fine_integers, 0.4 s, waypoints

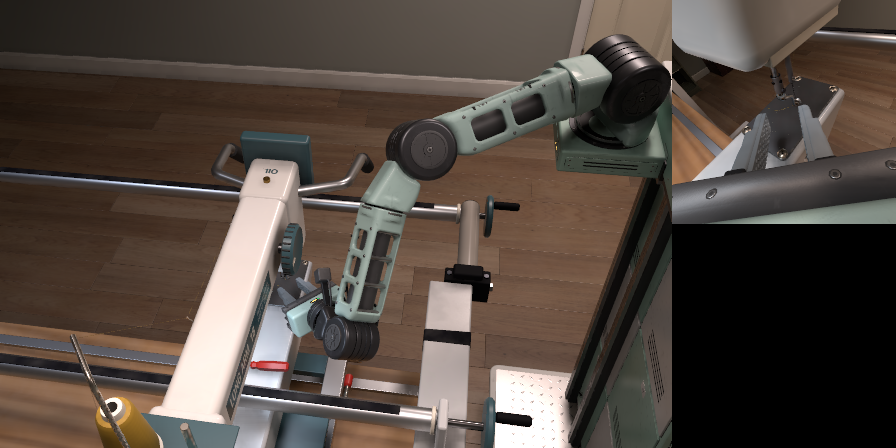R 786 147 222, 64 -69 -34, -73 -68 1, 31. Camera 511 971 1275, 15 -68 -71, -98 -17 -4
78647,14748,22160,20713,-8914,14432,3141

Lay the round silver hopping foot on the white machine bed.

80579,12553,22184,20718,-8908,14435,3141
